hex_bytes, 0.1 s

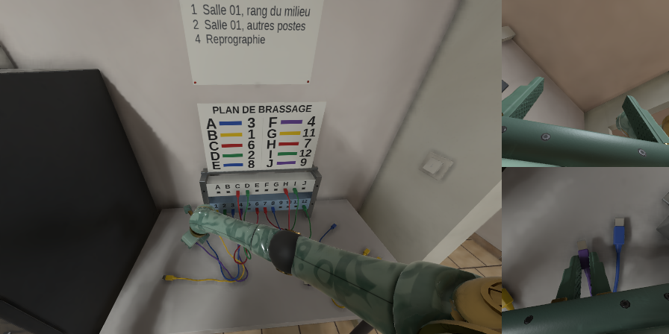R -234 617 423, -39 89 23, 52 0 85, 13. L -390 166 -78, 13 -99 6, 78 6 -63, 110. Base. Head -25 32. Camera 1467, 0 53 85, 100 0 0

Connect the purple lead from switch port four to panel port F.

85C7CD6F980281A802FFF800800800800800800000800800800800800
